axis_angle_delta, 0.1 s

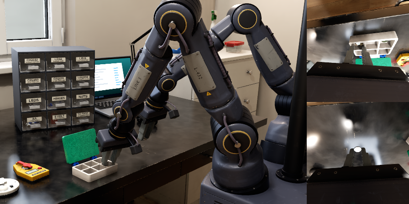R 453 116 64, 34 1 -94, -3 100 0, 19. L 418 309 41, 48 -13 -87, 26 97 0, 20. Camera -430 1077 516, 64 -73 -25, -74 -67 4

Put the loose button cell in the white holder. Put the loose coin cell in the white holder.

right position: 0.0 0.0 0.0; gripper: 1.3
left position: 0.0 0.0 0.0; gripper: 2.5
